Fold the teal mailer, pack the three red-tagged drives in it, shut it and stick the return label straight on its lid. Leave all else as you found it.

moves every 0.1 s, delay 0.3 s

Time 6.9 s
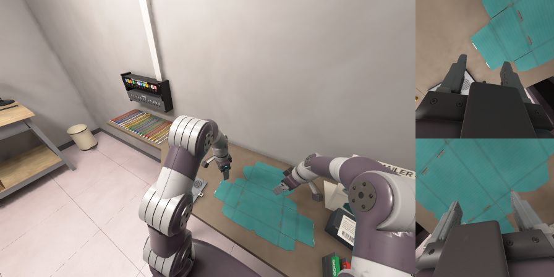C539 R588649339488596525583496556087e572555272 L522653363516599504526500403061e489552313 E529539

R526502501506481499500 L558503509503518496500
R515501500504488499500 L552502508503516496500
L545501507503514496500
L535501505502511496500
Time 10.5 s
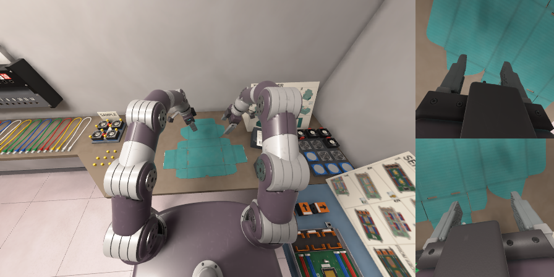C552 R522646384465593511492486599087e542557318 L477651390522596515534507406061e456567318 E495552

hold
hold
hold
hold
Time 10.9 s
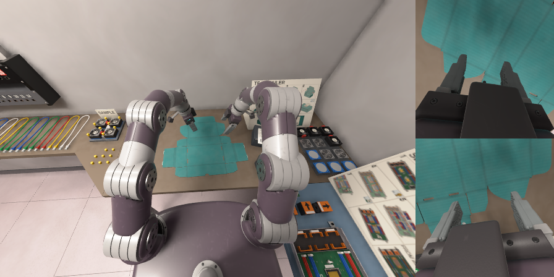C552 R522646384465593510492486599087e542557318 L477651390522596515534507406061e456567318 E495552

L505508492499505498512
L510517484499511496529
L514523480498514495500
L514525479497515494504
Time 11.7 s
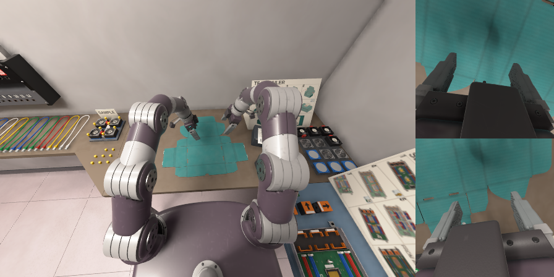C552 R522646384465593511492486599087e542557318 L482660383531595507516502401094e456570320 E495552

L501513497
L500511498
L500507499
hold
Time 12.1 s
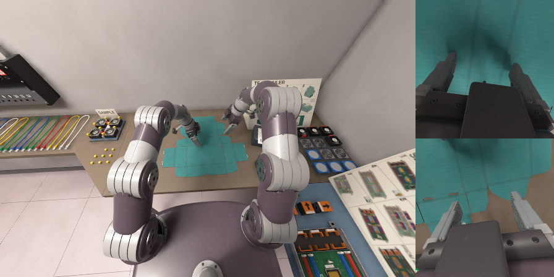C552 R522646384465593511492486599087e542557318 L484669379534594503507500400094e457575322 E495552

hold
L496506492
L493505486
L490505480
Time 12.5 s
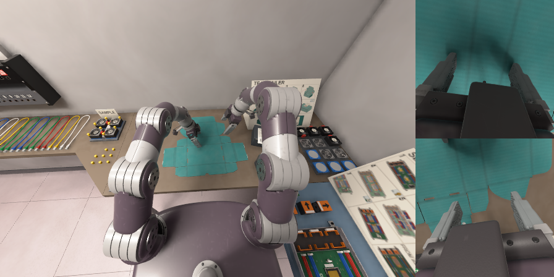C552 R522646384465593511492486599087e542557319 L485671380534594503507501400094e457576323 E495552

L489505478
L489505479
L490505482
L493505487
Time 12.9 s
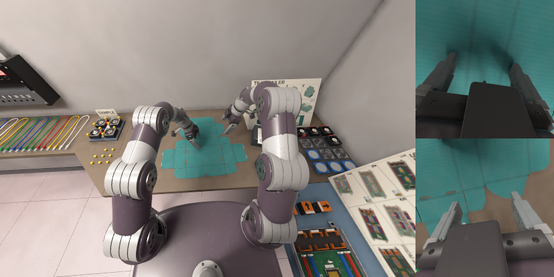C552 R522646384465593511492486599087e542557318 L482671376535594504508501400094e455573320 E495552

R497500499 L496503492
R489504499499500499500 L497491498
R481509498498500499500 L496479505500499500482
R476511498498500500500 L492477522502493499500
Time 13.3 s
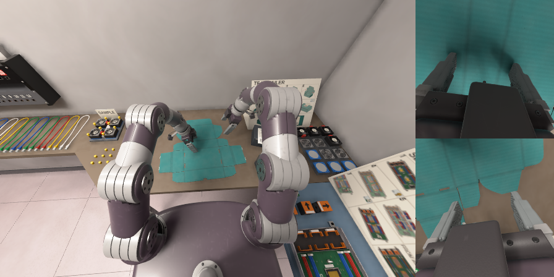C552 R522646384465593511492486599087e542557319 L479671371535594503508501400094e454570318 E495552

R474511498498500500500 L487486536504486499463
R474512498497500500500 L485495545506480498500
R474513498 L485499547507477498476
R474513498498500500500 L484499547507475498500
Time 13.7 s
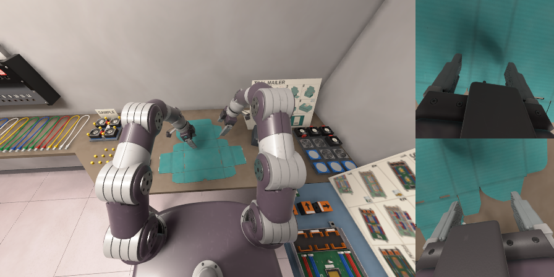C552 R516649384466593508492488599087e539559320 L478665374535594505512502401076e453567317 E495552

R474512498498500500500 L483499546507475498479
R474512497497500500500 L483499546508475498500
R475513498497500500500 L483499547508475498495
R477515498498500500500 L483499547507479498500
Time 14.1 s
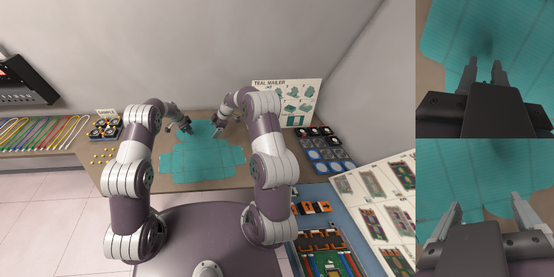C552 R505655383466594505492492599087e533563323 L471664393533592523542508409028e450573321 E495552

R479518498498500500500 L484500545505485499500
R484520498498500500500 L486504539504491499500
R489520499498500500500 L489508530
R494516499 L494511518
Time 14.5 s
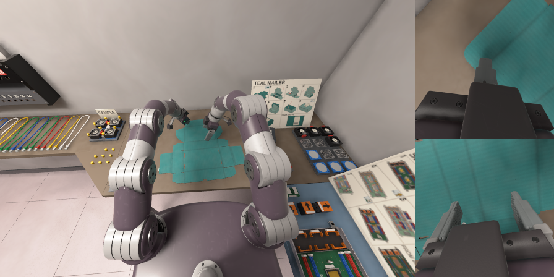C552 R494661383466594501492496600087e527569326 L465664413525588541569514429000e449582327 E495552

R497511498 L497512507
R500509498499500501500 L499511501
R500509498 L500509499
L500506500
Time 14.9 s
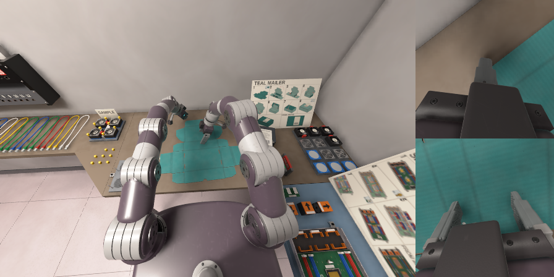C552 R489670383467594498492499600087e523576329 L460668426522586546575515435000e448599333 E495552

hold
hold
R501509498 L499501499500498501500
R501510498 L499500497500497501500
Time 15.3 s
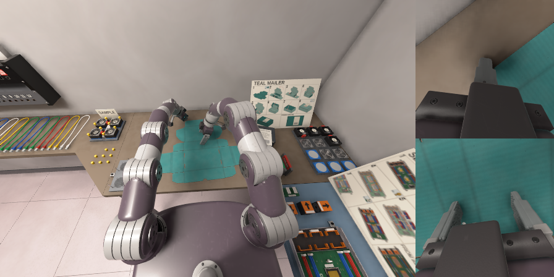C552 R488671384466594498492499600087e523577331 L460671427522586546575515435000e447602334 E495552

L502500494500497500500
L505499493
L505496495
L504492497
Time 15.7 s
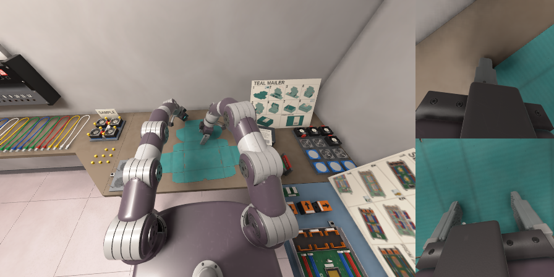C552 R489671384465594498492499600087e523577331 L459671427521586547576516437000e448600334 E495552

L503489497
L504488496
L504488494
L504488493
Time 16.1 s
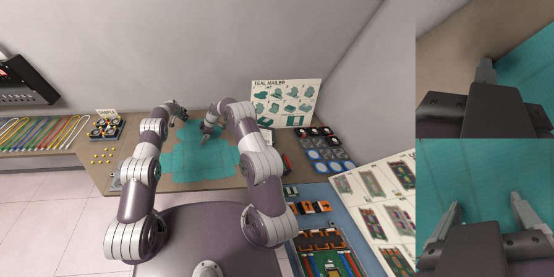C552 R489671384466594498492499600087e524577331 L460669425520586548577516439000e449596333 E495552

L504489491
L504492491
L500501499
L496512508
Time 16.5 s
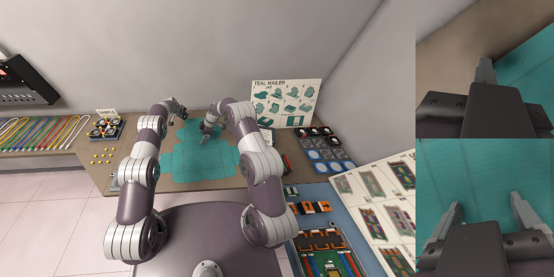C552 R489671383466594498492499600087e524577330 L460665424519585548577517439000e449591331 E495552

L494518511
L495516510
L502510502
L508503495
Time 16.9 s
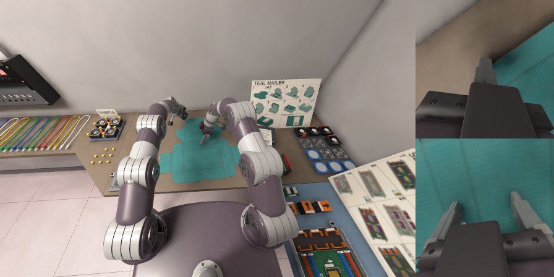C552 R489671384466594498492499600087e523577331 L460666424520586547577516438000e448593332 E495552

L508495493
L504493494
L504492493
L504490491
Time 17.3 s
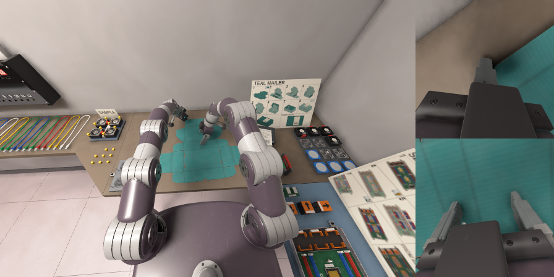C552 R489671384466594498492499600087e524577331 L460670426520586547577516438000e448598333 E495552

L504489490
L504491489498502501500
L505492488497507504500
L506493487497512508500
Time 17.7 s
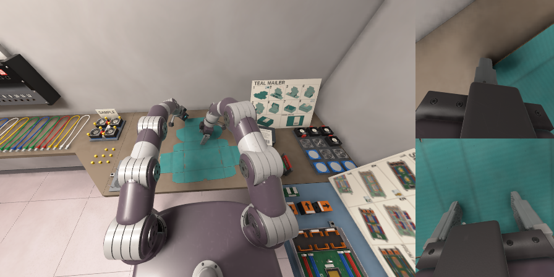C552 R489671384466594498492499600087e524577330 L460667424520585548577517439000e449592331 E495552

L507495486497515511500
L508497484497517511500
L509499481496517511500
L510501480496517511500
